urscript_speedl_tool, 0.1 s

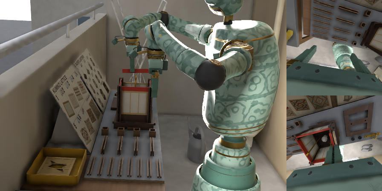R -36 393 1635, 5 100 -1, 0 1 100, 4. L 56 371 1238, 0 100 0, -1 0 100, 110. Base. Camera 1415, 1 31 95, 100 -4 0

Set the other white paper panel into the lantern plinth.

speedl(in_tool([-0.003, 0.013, 0.060, 0.00, 0.00, 0.00]), a=5) # right
rq_move(255) # right
speedl(in_tool([0.000, 0.000, 0.000, 0.00, 0.00, 0.00]), a=5) # left
rq_move(0) # left
set_base([0.000, 0.000, 0.00])
